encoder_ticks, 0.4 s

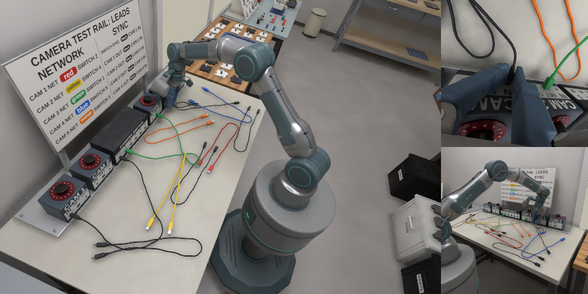R joints 44 47 70 15 67 -29, 545 -417 47, 12 22 -97, 36 90 25, 11. Torso joints 56. Base. Camera 483 512 842, -16 -65 -74, -98 5 17
2550,2587,2848,2219,2810,1722,11,56,0,0,2048

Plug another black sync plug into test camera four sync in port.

2552,2581,2857,2225,2800,1715,26,56,0,0,2048
